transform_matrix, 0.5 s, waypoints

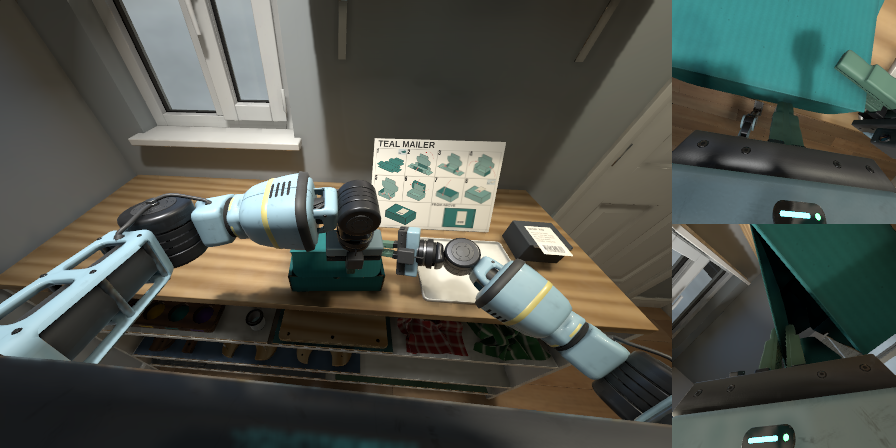R 491 -46 125, 25 95 -20, -48 -6 -87, 8. L 420 0 124, 14 2 -99, 11 -99 0, 0. Base. Head 5 43. Camera 99 7 564, 73 6 -68, 9 -100 0
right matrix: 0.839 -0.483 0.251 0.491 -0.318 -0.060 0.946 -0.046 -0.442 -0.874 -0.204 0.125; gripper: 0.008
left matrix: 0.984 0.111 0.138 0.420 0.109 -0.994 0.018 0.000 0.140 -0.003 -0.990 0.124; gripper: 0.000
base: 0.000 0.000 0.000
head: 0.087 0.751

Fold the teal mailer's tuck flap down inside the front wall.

right matrix: 0.888 -0.381 0.258 0.483 -0.297 -0.047 0.954 -0.045 -0.351 -0.923 -0.155 0.111; gripper: 0.005
left matrix: 0.984 0.114 0.140 0.429 0.112 -0.994 0.016 0.001 0.141 0.000 -0.990 0.106
